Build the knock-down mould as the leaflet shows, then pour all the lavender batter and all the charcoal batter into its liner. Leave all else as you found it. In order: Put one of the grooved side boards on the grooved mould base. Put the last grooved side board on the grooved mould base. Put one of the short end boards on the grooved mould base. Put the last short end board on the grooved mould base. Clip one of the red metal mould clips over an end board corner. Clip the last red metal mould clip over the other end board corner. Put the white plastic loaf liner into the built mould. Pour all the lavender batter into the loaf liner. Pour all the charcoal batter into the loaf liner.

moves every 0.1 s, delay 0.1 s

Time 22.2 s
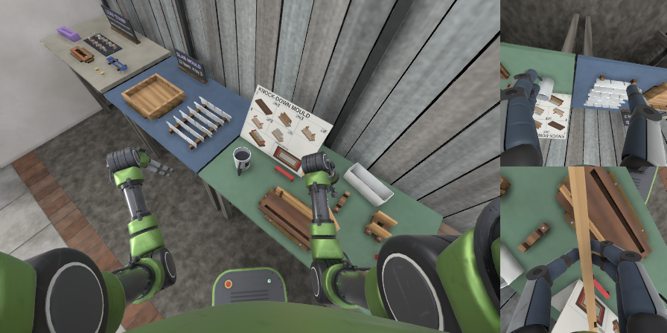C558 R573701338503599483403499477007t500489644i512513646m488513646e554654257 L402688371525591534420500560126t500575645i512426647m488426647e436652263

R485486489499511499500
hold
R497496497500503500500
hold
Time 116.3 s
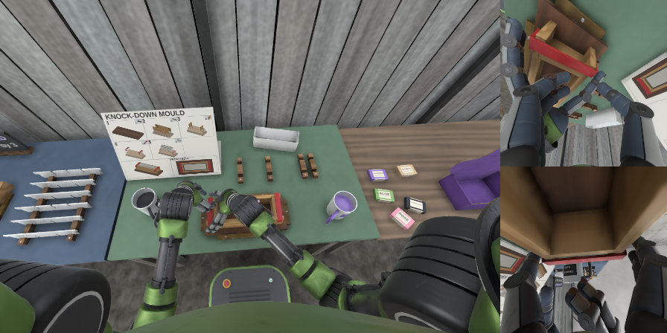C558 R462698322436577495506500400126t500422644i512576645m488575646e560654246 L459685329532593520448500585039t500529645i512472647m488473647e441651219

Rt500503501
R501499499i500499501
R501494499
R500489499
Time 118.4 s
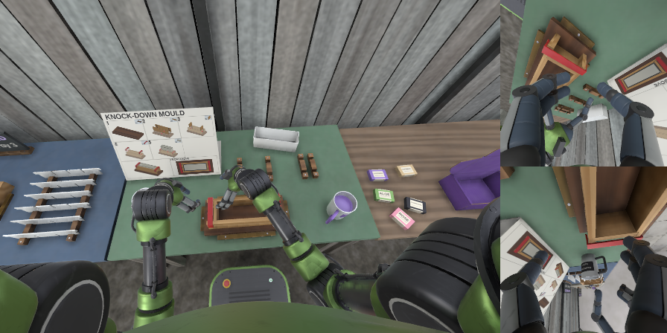C558 R476686342448585497501498400111t500436646i512565647m488563647e552654255 L442671324530593523435503576039t500529645i512472647m488473647e448651218

R542499558500504487500t500501500i500498500m500499500 L430492478497478500500
R543500559500504487500t500508501i500495501m500493501 L430492477497477500500
R542500558500504487500t500495499i500503499m500503499 L431492476497477500500
R542500559500504488500t500496499i500502499m500503499 L431491474498477500500
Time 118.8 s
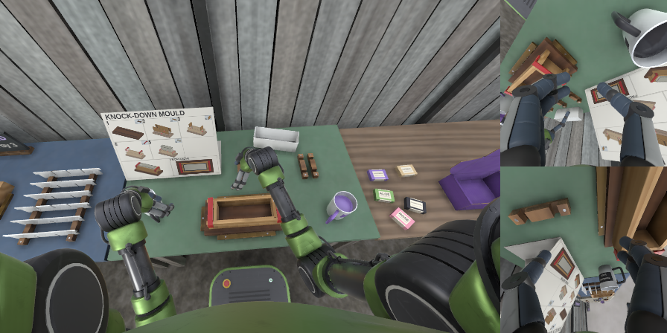C558 R488686359458591498497497400100t500442647i512559648m488558647e548653264 L422669318526593526421505561039t500529645i512472647m488473647e454651220

R542500558500504488500 L432489472498477501500
R542500558500504488500 L432487469498477501500
R543500557500504487500 L434485467499477501500
R543499557500504487500 L436483464499477501500
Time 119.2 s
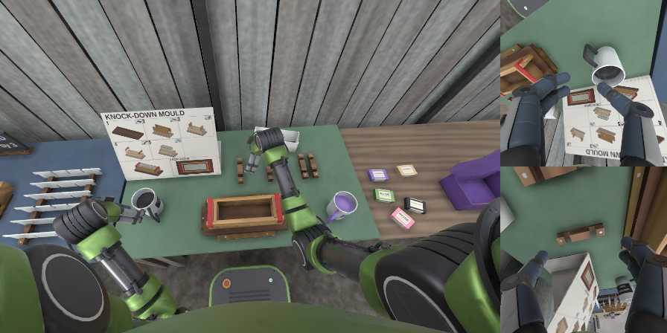C558 R504687380472596499492497400107t500437646i512562647m488562646e544649282 L398665308518593531407506536039t500529645i512472647m488473647e457653231

R544499557500504488500 L438481462499477501500
R544499557501504488500 L440479460499477502500
R544499557501504488500 L442476458499477502500
R543498557501504488500 L444475457500477503500
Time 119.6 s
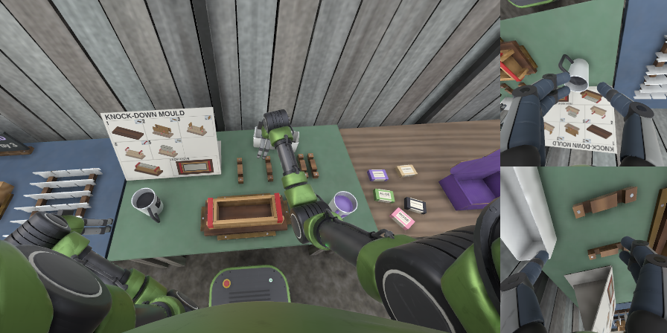C558 R518687399485599500488498401108t500437646i512562647m488562646e544641297 L378659296509594534401506512039t500529645i512472647m488473647e452654240

R543498555500504488500 L445473456500477503500
R540500551500503489500 L446473455500477503500
R532506538500502491500 L447472454500478502500
R521511524501501494500 L448472454500478502500
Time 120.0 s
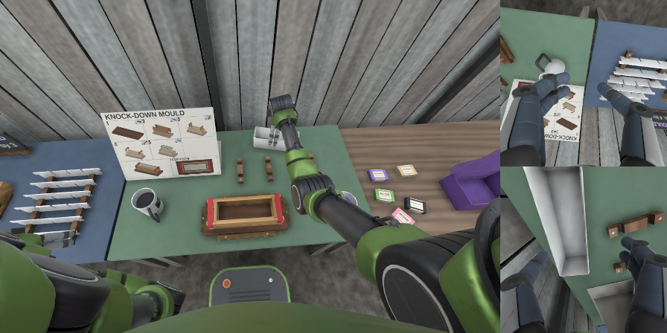C558 R530687414496600499484498401108t500437646i512562647m488562646e544633310 L362651284499594535401503490039t500529645i512472647m488473647e444655244

R511510511 L449472453501478502500
L450471453501478503500
L451472454501478503500
L454473457500479503500
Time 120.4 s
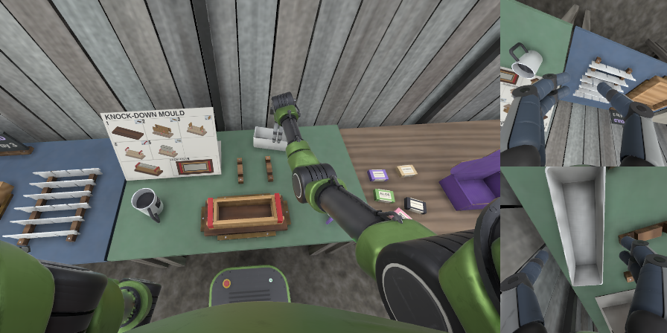C558 R535690418500600500484500401108t500437646i512562647m488562646e545627316 L345642270489593535406502466039t500529645i512472647m488473647e428653247

L463478465500483502500
L473483473500487501500
R501500499 L485489484
hold
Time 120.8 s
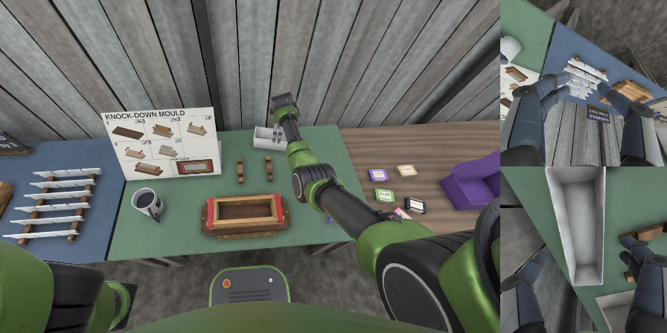C558 R535690419500600500484500401108t500437646i512562647m488562646e545627316 L333635259481593533414501449039t500529645i512472647m488473647e414649246

hold
hold
hold
hold
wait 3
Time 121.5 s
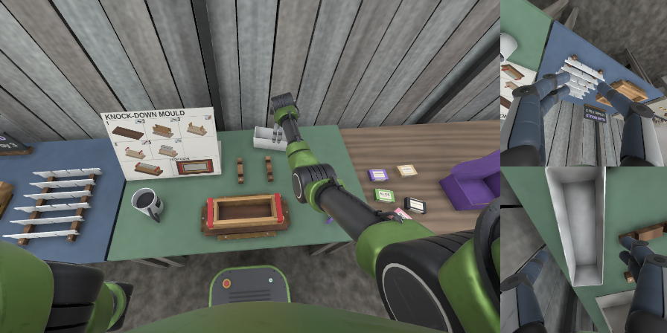C558 R535690419500600500484500401108t500437646i512562647m488562646e545628316 L332635258481593532415500448039t500529645i512472647m488473647e413649246

hold
R500503499t500504500i500496500m500494500
R499508500
R499515500t500504500i500496500
R499519500t500504500i500495500m500494500
R500520499t500504500m500494500
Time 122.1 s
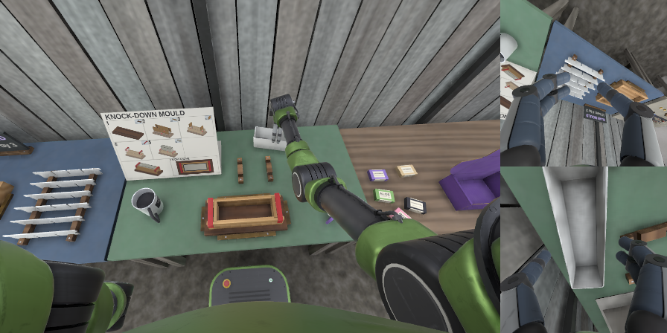C558 R534693419500600500483500401099t500441646i512558647m488556646e544627316 L332635258481593532415500448039t500529645i512472647m488473647e413649246

R501516499t500504500i500495500m500494500
R501510499t500504500i500495500m500494500
R501504499t500505500i500495500m500494500
Ri500495500m500494500
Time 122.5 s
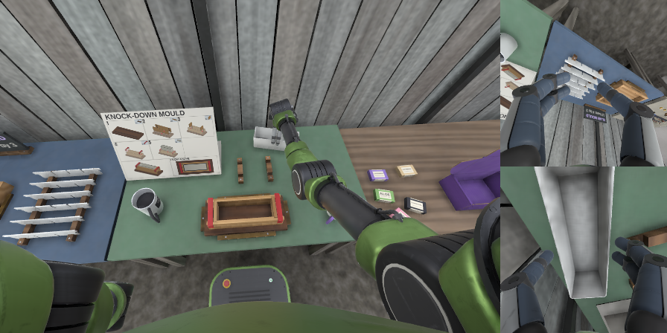C558 R534699419500600500484500401087t500446646i512552647m488549646e544626318 L332635258481593532415500448039t500529645i512472647m488473647e413649246

Rt500505500i500495500m500494500
Rt500505500i500495500m500494500
Rt500505500i500495500m500495500
Rt500505500i500495500m500500501
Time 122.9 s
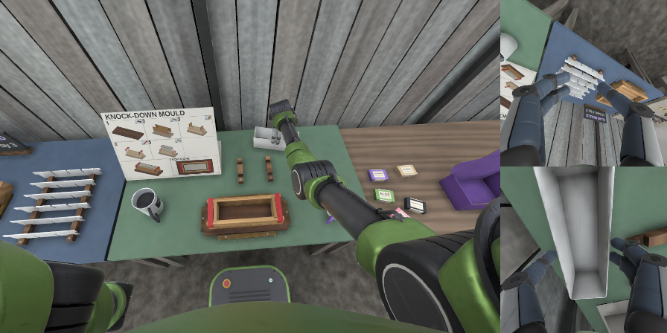C558 R534699419500600500484500401077t500451646i512547647m488544646e544626318 L332635258481593532415500448039t500529645i512472647m488473647e413649246

Rt500505500i500495500m500501500
Rt500499500i500495500
Rt500500499i500499500
Rt500504500i500497500m500497500
Rt500509500i500495500m500494500
Rt500511500i500493500m500493500
hold
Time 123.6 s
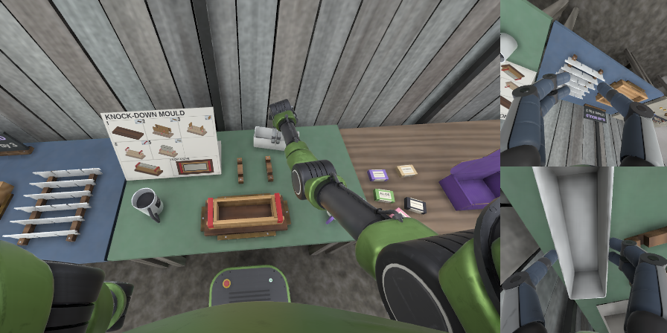C558 R534699419500600500484500401071t500455645i512543647m488543646e544626317 L332635258481593532415500448039t500529645i512472647m488473647e413649246

R501495499t500510499i500492499m500492499
R501487499
R500477496
R497467490500499500500m500492500
R491465476
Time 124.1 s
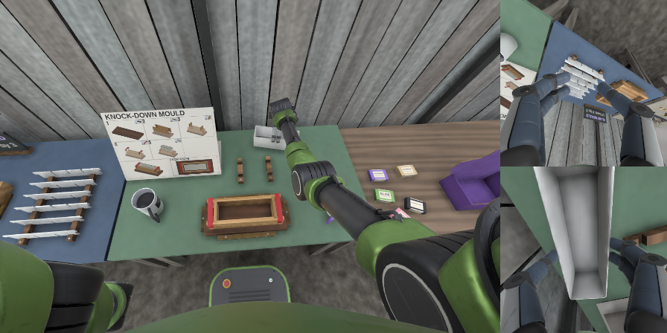C558 R534696419500600500483500401071t500455645i512543646m488543646e544626317 L332635258481593532415500448039t500529645i512472647m488473647e413649246

R484469460499497500500
R478476446499497500500
R476480438499496500500
R475482435499496500500
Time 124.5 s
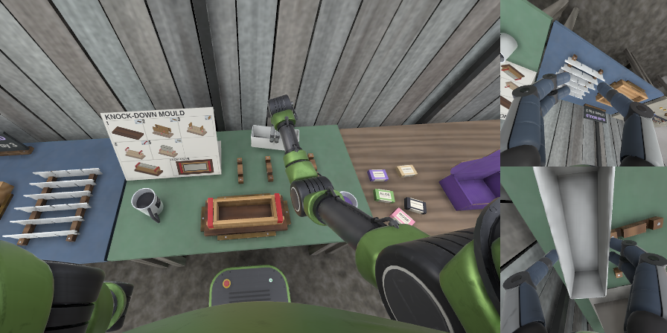C558 R528685407500600500486500401071t500455645i512543646m488543647e543638302 L332635258481593532415500448039t500529645i512472647m488473647e413649246

R475483434499495500500
R475483434499495500500
R475483435499495499500
R476483435499496500500
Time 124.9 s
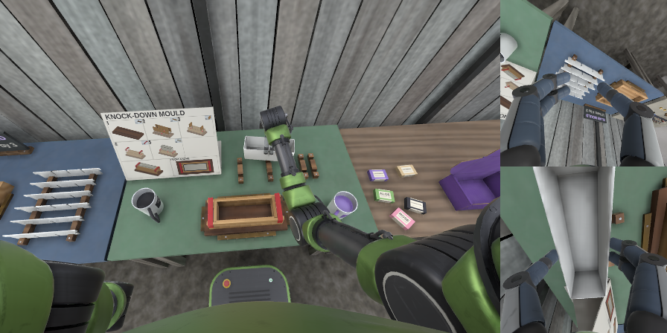C558 R520680386501600500491500400071t500455645i512543646m488543647e543646287 L332635258481593532415500448039t500529645i512472647m488473647e413649246

R476483435499496500500
R476483434499496500500
R476483434499495500500
R476485434499495500500
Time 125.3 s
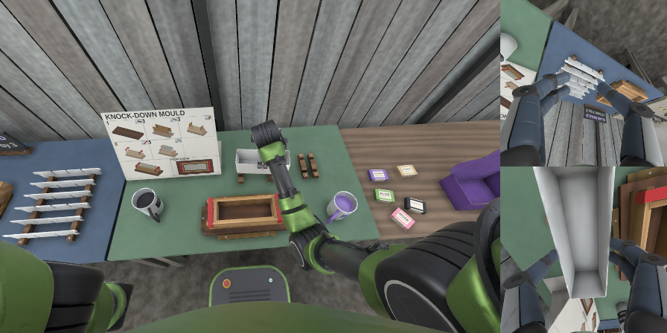C558 R513675368501600500495500400071t500455645i512543646m488543647e543650277 L332635258481593532415500448039t500529645i512472647m488473647e413649246

R476486434499495500500
R476489433499495500500
R477490433500496500500
R478493434500496501500
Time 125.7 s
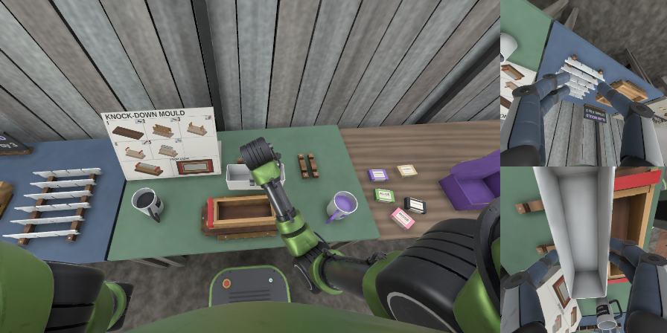C558 R504671348501600499501499400071t500455645i512543646m488543647e546653265 L332635258481593532415500448039t500529645i512472647m488473647e413649246

R479496437499496501500
R483502448499496501500
R489511465
R495514481
